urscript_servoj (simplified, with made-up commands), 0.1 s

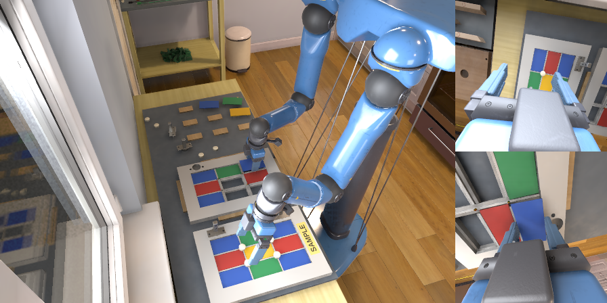R joints -34 -4 112 -8 -111 31, 356 -61 53, 4 -13 -99, 1 -99 13, 54. L joints 22 18 118 1 -113 -22, 527 398 238, 37 14 -92, 3 -99 -14, 94. Torso joints 730. Base. Camera 701 870 1152, -17 -67 -72, -96 26 -1
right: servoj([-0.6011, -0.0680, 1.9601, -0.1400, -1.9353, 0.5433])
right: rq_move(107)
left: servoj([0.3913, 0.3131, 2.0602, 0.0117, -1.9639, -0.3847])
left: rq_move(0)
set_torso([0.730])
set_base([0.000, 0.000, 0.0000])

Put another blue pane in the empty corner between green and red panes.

right: servoj([-0.6028, -0.0678, 1.9415, -0.1424, -1.9228, 0.5461])
right: rq_move(134)
